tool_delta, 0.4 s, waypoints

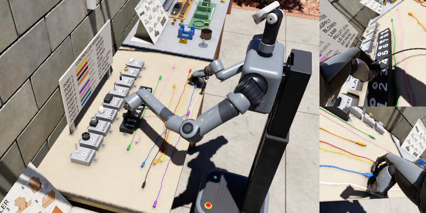R 271 1357 1733, -2 100 0, -78 -2 63, 10, tips 17 28 107, 26 65 109, 6 44 75, -13 41 67. L -119 1300 1411, -4 99 10, 25 11 -96, 1, tips 17 -38 123, 24 -58 125, 6 -53 123, -14 -43 56. Base. Camera 1361, 2 66 75, 100 -3 0

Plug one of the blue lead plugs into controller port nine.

R500501508501499499499t500501500i500499500m500500500r500500500 L501503512499501500499t503482493i499512496m500508496r500500500
